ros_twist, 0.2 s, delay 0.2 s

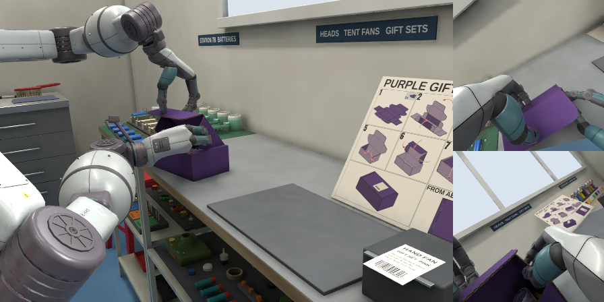R 721 -88 118, 85 49 -19, 52 -81 28, 0, tips 21 46 152, 29 69 154, 6 62 152. L 705 27 184, -19 -3 -98, -97 -17 19, 60, tips 21 -18 154, 30 -99 155, 6 -98 155. Base. Camera 283 -1086 368, 44 86 -26, 88 -47 -6

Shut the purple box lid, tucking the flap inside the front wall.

right_twist: {linear: {x: 0.000, y: 0.000, z: 0.000}, angular: {x: 0.00, y: 0.00, z: 0.00}}
right_gripper: {position: 0.000}
right_thumb: {thumb_x: 0.000, thumb_y: 0.000, thumb_z: 0.000}
right_index: {index_x: 0.000, index_y: 0.000, index_z: 0.000}
right_middle: {middle_x: 0.000, middle_y: 0.000, middle_z: 0.000}
left_twist: {linear: {x: 0.020, y: 0.008, z: -0.061}, angular: {x: 0.05, y: -0.40, z: 0.00}}
left_gripper: {position: 0.059}
left_thumb: {thumb_x: 0.005, thumb_y: 0.004, thumb_z: -0.005}
left_index: {index_x: 0.000, index_y: 0.000, index_z: 0.000}
left_middle: {middle_x: 0.000, middle_y: 0.000, middle_z: 0.000}
cmd_vel: {linear: {x: 0.000, y: 0.000}, angular: {z: 0.00}}
